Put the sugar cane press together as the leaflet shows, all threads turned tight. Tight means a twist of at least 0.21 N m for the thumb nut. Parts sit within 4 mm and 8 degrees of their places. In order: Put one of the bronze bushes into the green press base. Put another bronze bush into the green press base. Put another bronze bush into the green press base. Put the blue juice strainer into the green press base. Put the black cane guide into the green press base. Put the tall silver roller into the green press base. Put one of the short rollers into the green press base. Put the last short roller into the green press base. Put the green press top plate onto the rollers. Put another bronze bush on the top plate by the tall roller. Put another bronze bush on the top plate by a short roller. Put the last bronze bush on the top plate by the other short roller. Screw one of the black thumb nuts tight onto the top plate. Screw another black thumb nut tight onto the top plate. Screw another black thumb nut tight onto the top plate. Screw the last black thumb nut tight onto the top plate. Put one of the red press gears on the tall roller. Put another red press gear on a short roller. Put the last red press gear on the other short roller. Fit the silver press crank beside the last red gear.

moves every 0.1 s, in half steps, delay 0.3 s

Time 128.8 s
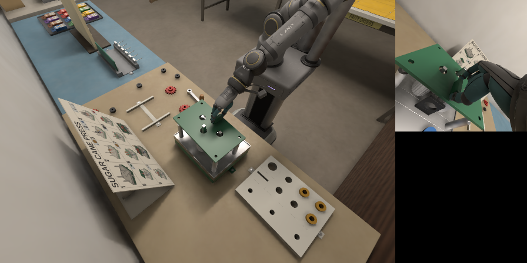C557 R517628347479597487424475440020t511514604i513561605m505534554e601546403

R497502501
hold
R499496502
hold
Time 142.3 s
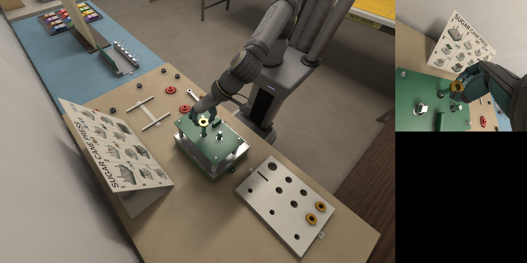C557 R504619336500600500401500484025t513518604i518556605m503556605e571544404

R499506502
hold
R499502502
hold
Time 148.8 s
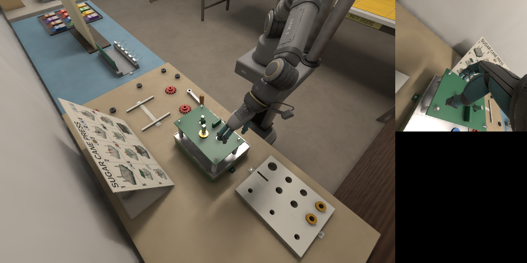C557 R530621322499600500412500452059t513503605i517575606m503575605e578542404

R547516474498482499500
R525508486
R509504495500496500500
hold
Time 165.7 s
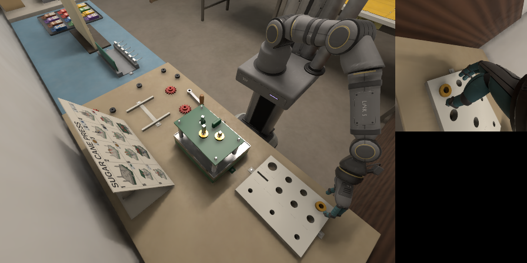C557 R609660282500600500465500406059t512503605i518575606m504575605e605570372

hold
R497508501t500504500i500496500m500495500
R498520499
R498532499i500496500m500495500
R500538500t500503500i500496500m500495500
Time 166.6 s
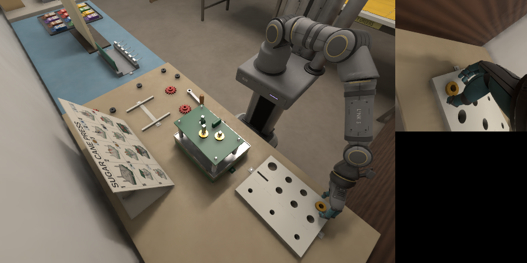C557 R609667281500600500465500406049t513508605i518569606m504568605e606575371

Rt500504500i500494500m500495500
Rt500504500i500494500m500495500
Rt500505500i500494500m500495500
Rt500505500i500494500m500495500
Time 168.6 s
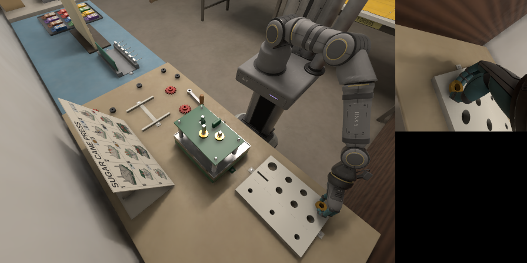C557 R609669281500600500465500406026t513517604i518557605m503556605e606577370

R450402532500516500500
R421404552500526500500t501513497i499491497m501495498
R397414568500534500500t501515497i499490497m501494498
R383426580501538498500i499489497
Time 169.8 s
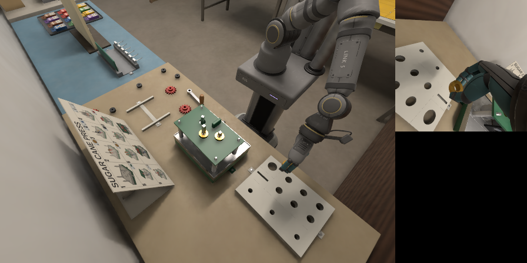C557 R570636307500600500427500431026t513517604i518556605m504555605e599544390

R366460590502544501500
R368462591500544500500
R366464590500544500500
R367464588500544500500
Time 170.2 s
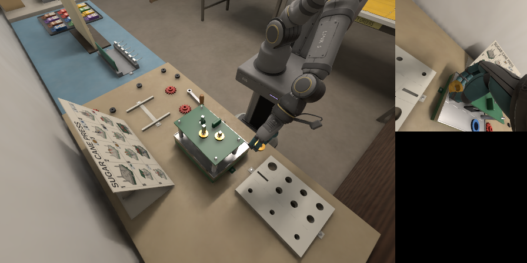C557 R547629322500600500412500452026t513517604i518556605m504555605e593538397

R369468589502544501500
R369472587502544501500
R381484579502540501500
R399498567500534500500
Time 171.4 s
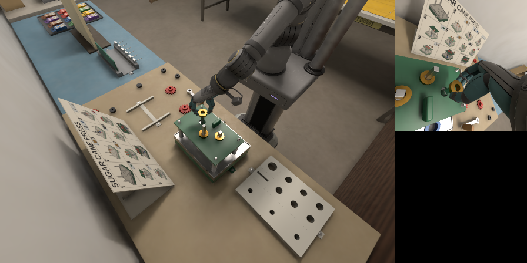C557 R503625351500600500400500501026t513517604i518556605m504555605e580537398

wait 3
R500500500
hold
hold
R498502499
R498504499
R497506501
R499506502
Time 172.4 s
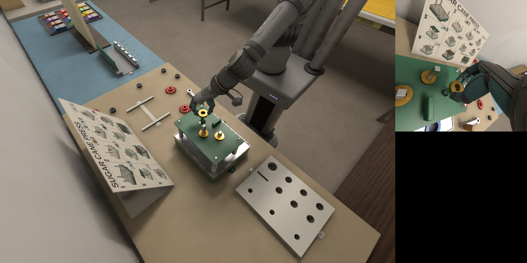C557 R503625351500600500400500501026t513517604i518556605m504555605e580537397

R499506502
R499506502
hold
hold
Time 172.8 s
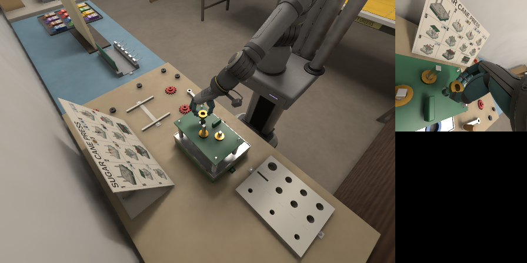C557 R503626351500600500400500501026t513517604i518556605m504555605e580537397

hold
hold
R498510499
R498522499
R498528499
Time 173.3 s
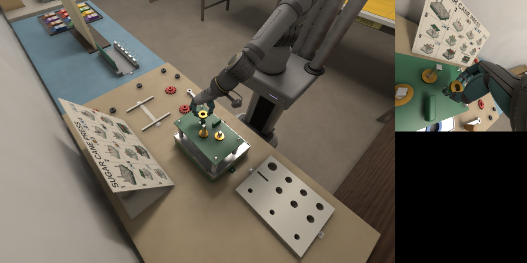C557 R503627351500600500400500501026t513517604i518556605m504555605e580538396

R497524501t500516496i500491497
R497516501
R499510502
R499506502
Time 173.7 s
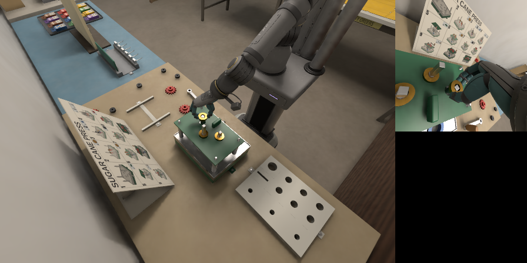C557 R503630351500600500400500501026t513517604i518556605m504555605e580539394

R500506500
hold
hold
hold
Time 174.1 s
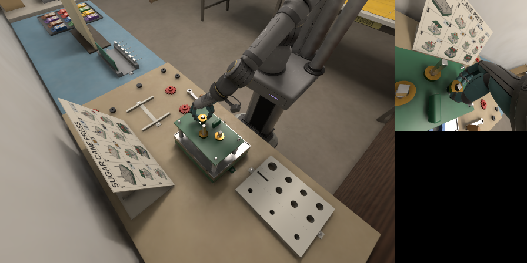C557 R503632351500600500400500501026t512517604i519556605m504556605e580540393

hold
R497504501
R497510501
R497512501
R499510502t502516497i499491498
R499506502
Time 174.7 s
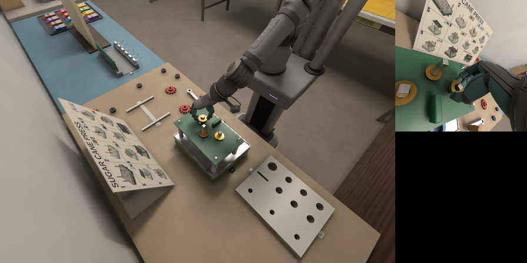C557 R503633351500600500400500501026t512517604i519556605m504556605e580540392

R499504502
hold
hold
R497504501t502522494i499486496m500492497
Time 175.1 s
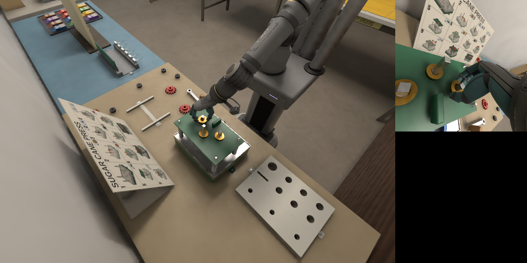C557 R503635351500600500400500501026t513517604i518556605m504556605e580541391

R498506499t502523493i499485495
R498510499m500491496
R499512502t502523493
R499512502
R499510502
R499510502
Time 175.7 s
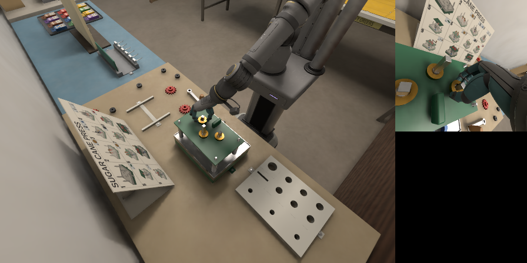C557 R503635351500600500400500501025t513518604i519555605m503555605e580541391

hold
hold
R499508502t501512498i499493498m501496499
R499504502t500499500i500500501m500499500
R499502502i500501500m500501500
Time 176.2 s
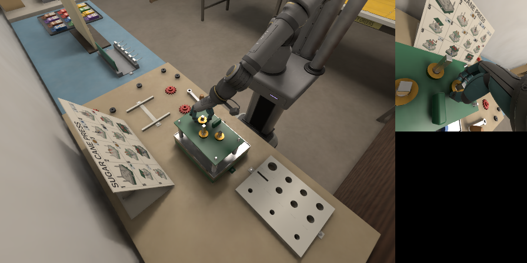C557 R503636351500600500400500501025t513518604i519555605m503555604e580541390

R499500502t500499500i500501500m500501500
R499496502t500499500i500502500m500502500
R499494502t500498500i500502500m500503500
R500490500t500495500i499508499m500508500
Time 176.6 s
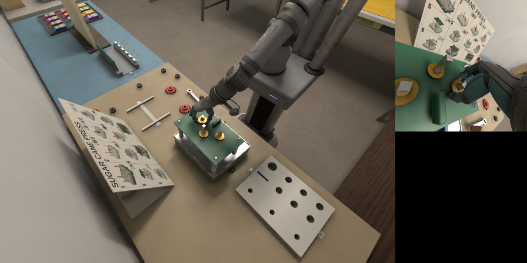C557 R503636351500600500400500501028t513516604i519556606m503557605e580541390

R502486501t500496500i499508499m500507500
R502482501t500499500i499505500
R504484502t500501500
R502488501
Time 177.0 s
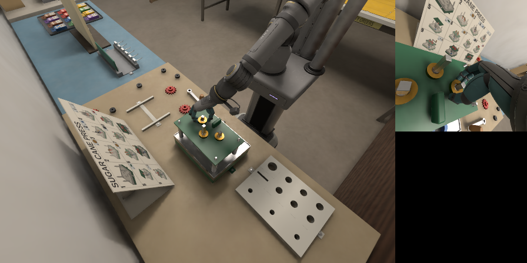C557 R503635351500600500400500501037t513513604i519562605m503562605e580541391

Rt500501500
hold
hold
hold
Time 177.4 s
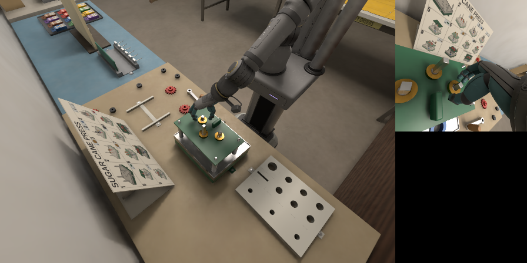C557 R504633351500600500400500501040t513513604i518565605m503565605e580540393

Rt500506500i500494500m500495500
Rt500511500i500489500m500490500
Rt500504500i500498500m500499501
Rt500511498i499494498m500497499
Rt500502500i500497500m500497500
Rt500502500
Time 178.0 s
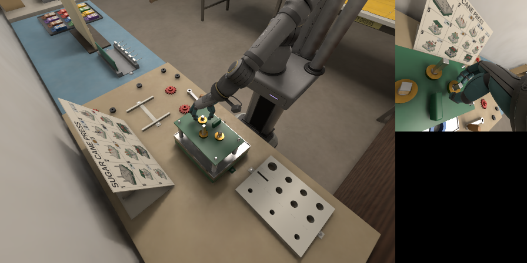C557 R504632351500600500400500501030t513518604i518560606m503561605e580540393

Rt500500501m500496501
Rt500506499i500496499m500499500
Rt500500501i500499500m500498500
Rt500499500
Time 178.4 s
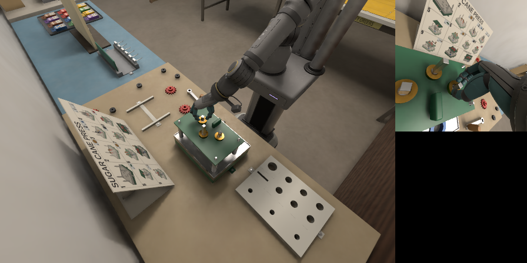C557 R504632351500600500400500501020t513524604i518555605m503557605e580540393

hold
Ri500501500
R499502502
R499504502
R499506502
R497508501
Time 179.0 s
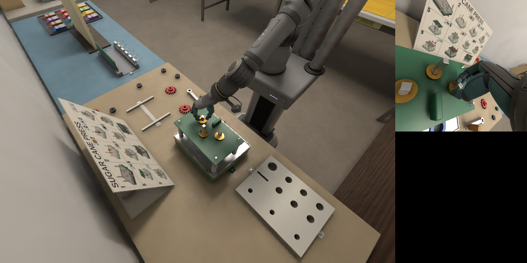C557 R504632351500600500400500501017t513524604i518554605m503554605e580540393

R497510501
R498512499
R500514500m500501500
R500516500
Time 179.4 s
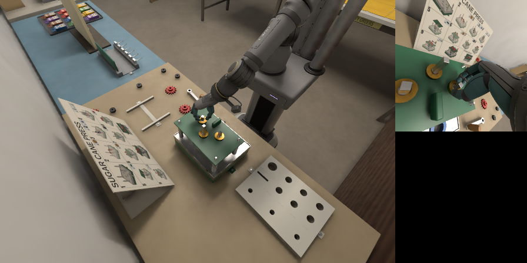C557 R504633351500600500400500501018t513524604i518554605m503554605e580540392

R499516502t500500501
R499516502t500501500i499500500
Rt501507499i499495499m501498500
Rt501514496i499491497m501496499
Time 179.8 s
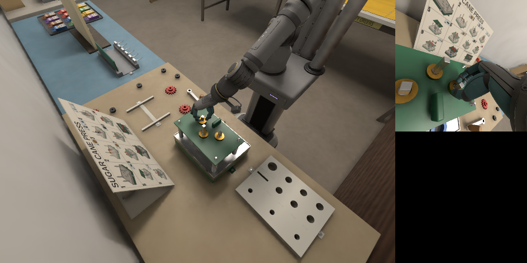C557 R504634351500600500400500501017t513524604i518554605m503554605e580540392

Rt501514496i500491497
Rt501512497i500495499
Rt501509497i500497499m499500500
R497508503t501502499i500503500m499506501
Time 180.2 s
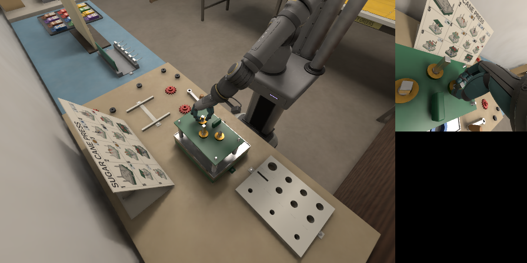C557 R504634351500600499400500501014t513525604i517551604m504553604e580541392

R497506503t500490501i500514502m500516502
R497502503t500481501i500521502m500517502
R497500501t500479500i500522501m500520501
R497496501t500486500i500515500m500512500
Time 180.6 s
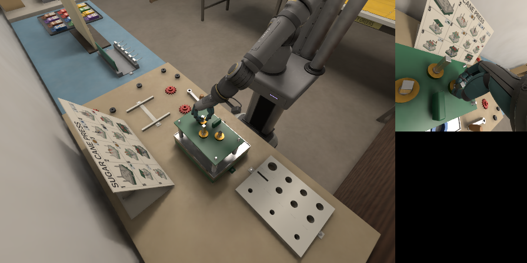C557 R504634351500600499400500501013t513526604i517551604m503551603e580541392

R500490500t500494500i500505500m500506500
R499478502t500499500m500501500
R498466504i500499500
R492452519500502500500
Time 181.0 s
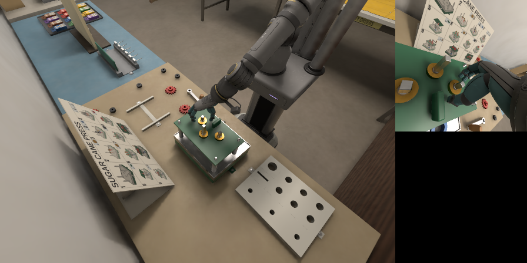C557 R504634351500600500400500501053t513507604i518573605m503572605e580541392

R486448540500506500500
R475460576500510500500
R465476611500516500500
R457492636500518500500
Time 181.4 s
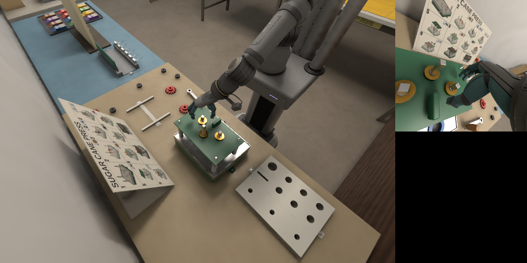C557 R504630352500600500400500501055t513506605i517573606m503573605e580538395

R452500649500520500500
R452504655500522500500
R452506655502522501500
R456508644502520501500
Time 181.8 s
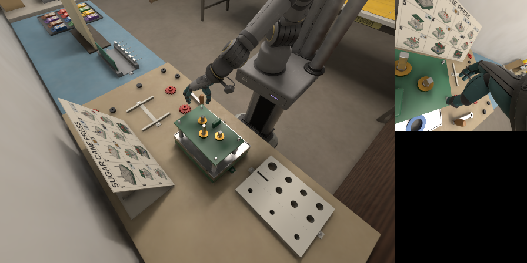C557 R499624367500600500400500509055t513506604i517573606m503573605e579534404

R460508629502518501500
R469506597500514500500
R478504569
R487502536
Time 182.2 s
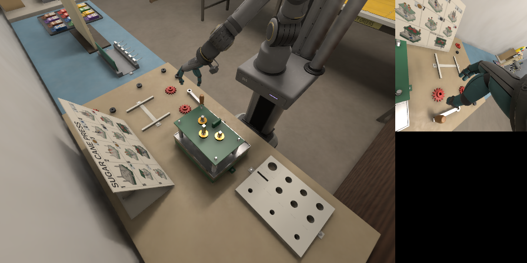C557 R491625392500600500402500520055t513506604i517573606m503573605e576531412

R494502515500502500500
hold
hold
hold
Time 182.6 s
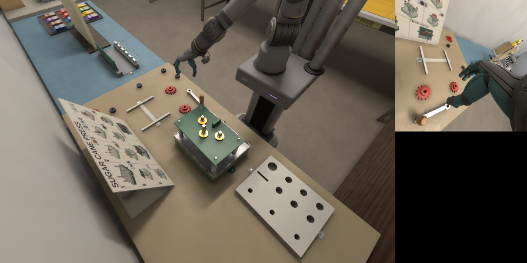C557 R487626406500600500404500526055t513506604i517573606m503573605e574531414

Rt500499500i500501500m500499500
Rt500496500i499505500m500490498
Rt500490500i497510500m501473484
Rt500486499i496513498m501467469
Rt500488499i496510498m501476465
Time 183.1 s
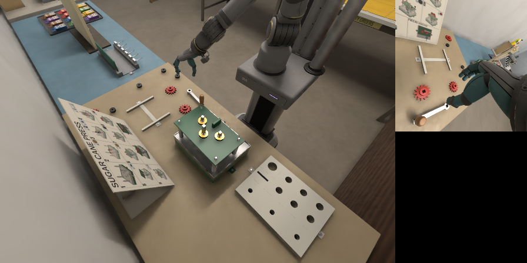C557 R487626406500600500404500527055t513506604i517573606m503573605e573531414

hold
hold
Rm501499494
hold
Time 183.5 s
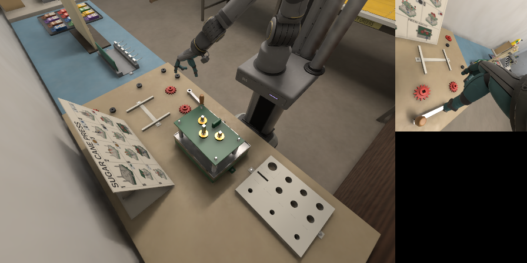C557 R487626406500600500404500527058t513492604i514587604m504539576e573531414

hold
Rm500500499
R497500501t500507501i500493501
R495504511500502500500t500513501i500487501
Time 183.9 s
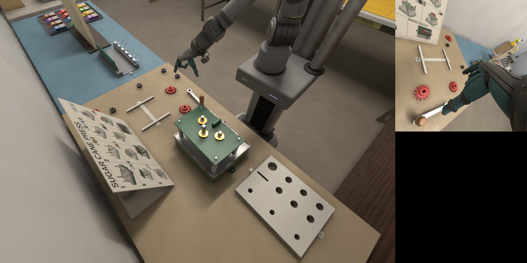C557 R487626406500600500404500527061t513490603i512589604m505537564e573531414

R492510525500504500500t500510502i500491502
R483520552500508500500t500509501i500492501m500500499
R475530576500510500500t500501500i500497500
R466542605500514500500t500501499
R461550622500516500500t500501499i500498499
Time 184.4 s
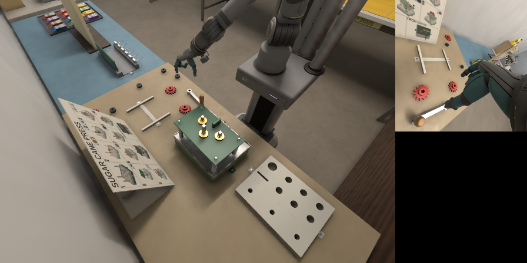C557 R486627408500600500404500528045t513500605i512578605m505537563e573531413

R457556632500518500500t500503500m500500501
R457560636500518500500t500506500i500494500m499500500
R457564636500518500500t500515499i501485499m500500498
R460568635500518500500t500501500i500501500m500500501
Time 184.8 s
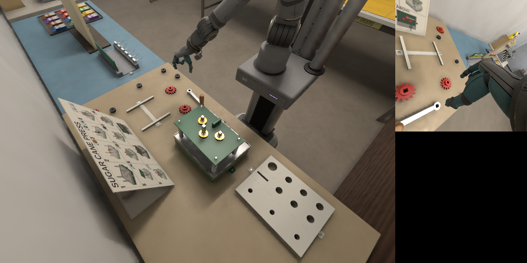C557 R481633423500600500406500534040t513503605i513574605m505537562e565534411

R463578628500518500500t500496500m500500501
R466588616500516500500
R475596587502512501500
R484598556502508501500
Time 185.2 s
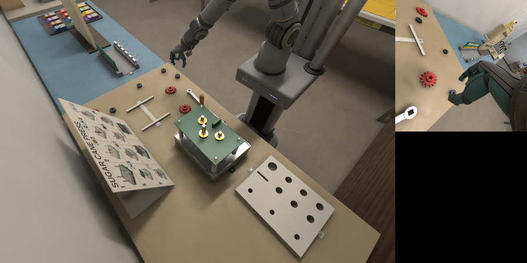C557 R474643444500600500410500543025t513512604i513564605m505536561e549539417

R493582527
R497558512
R498532504
R500514500
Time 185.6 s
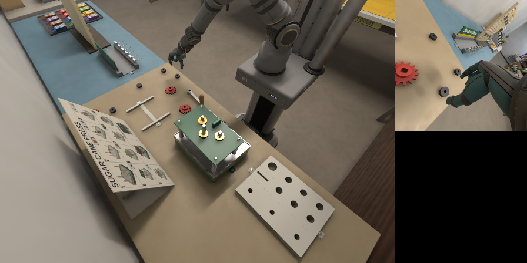C557 R469658460500600500413500550036t513506605i513573605m505537563e534550423

hold
hold
hold
R500508500t500505500i500494500
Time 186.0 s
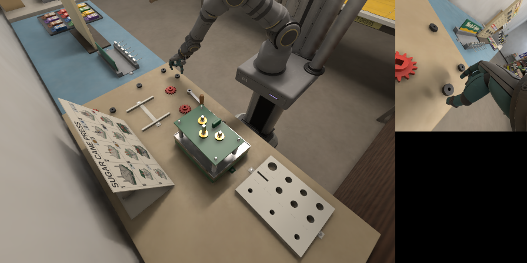C557 R469666462500600500414500551037t513506605i513573605m505537563e530556422

R500520500
R499532497t500505500i500494500
R499538497t500504500i500495500e481534488
R500536500t500504500i500495500e481534488
R500530500i500495500e485528489
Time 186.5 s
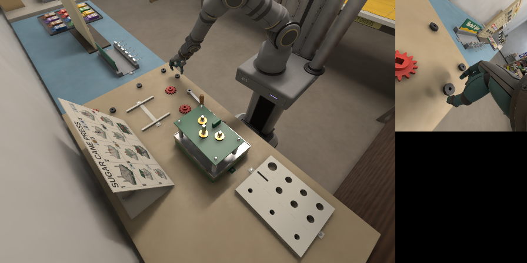C557 R469667462500600501414500551031t513509605i513569605m505537563e529557422

R500520500t499504500i500495500e491518494
Rt499504500i500496500e494510498
Rt500504500i500496500
Rt500505500i500496500
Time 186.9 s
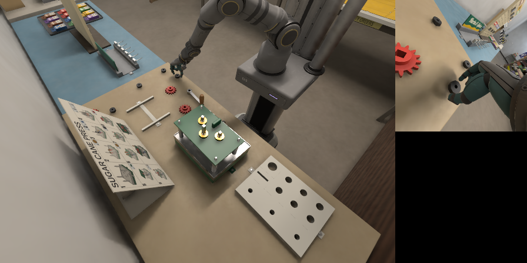C557 R469673462500600501414500551024t513513605i513563605m505536563e526563420

Rt500505500i500496500
Rt500505500i500495500
R500500500t500501500i500499500
Rt501506499i501494499m500500499
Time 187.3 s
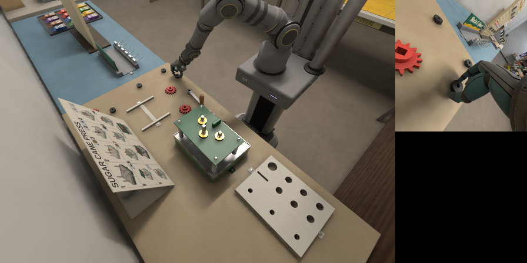C557 R469675462500600501414500551017t513517605i513558605m505536562e525564420

Rt501511497i501489497m500500497
Rt501514496i502487496
Rm500500497
Rt501514497i502486496m500500497
